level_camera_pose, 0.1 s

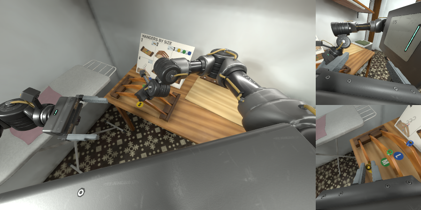R -108 477 386, -54 71 46, 65 0 76, 18. L -183 297 144, 99 12 2, 1 6 -100, 110. Base. Camera 644, 0 84 54, 100 0 0
R473619347446571546565500576018 L454574286599512502501506400110 B500500500

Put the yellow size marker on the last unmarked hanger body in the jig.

R473619347446571546565500576000
